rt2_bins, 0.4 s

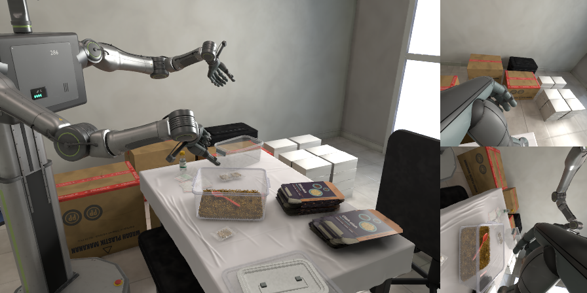R 773 55 340, 44 55 -71, -79 62 0, 46, tips 18 12 148, 18 99 149, 7 52 88, -12 48 79, -25 46 71. L 544 824 472, 54 44 -72, 76 -61 21, 64, tips 18 -15 148, 25 -97 149, 5 -97 149, -15 -98 145, -33 -100 130. Camera 1218 -909 785, -36 86 -36, 92 39 -1

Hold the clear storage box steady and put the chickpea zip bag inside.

0 128 128 113 128 128 128 153 128 128 128 128 128 128 128 128 128 128 128 128 128 128 128 128 128 113 128 128 128 113 128 128 128 128 128 128 128 128 128 128 128 128 128 128 128
